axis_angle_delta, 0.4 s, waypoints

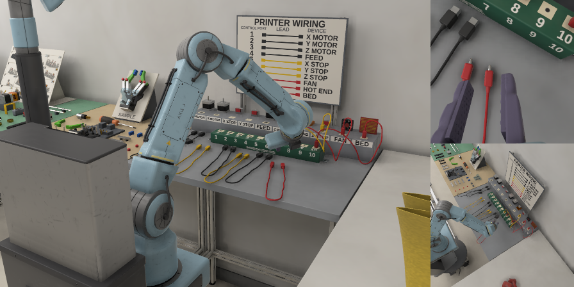R 588 -158 938, 65 31 -69, 61 -75 24, 32. Base. Camera -644 -628 1419, 80 49 -34, 52 -86 -1

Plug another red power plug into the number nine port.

position: 0.0 -0.8 -2.0; rotation: 0.76 0.31 -0.57 17.2
base: 0.0 0.0 0.0
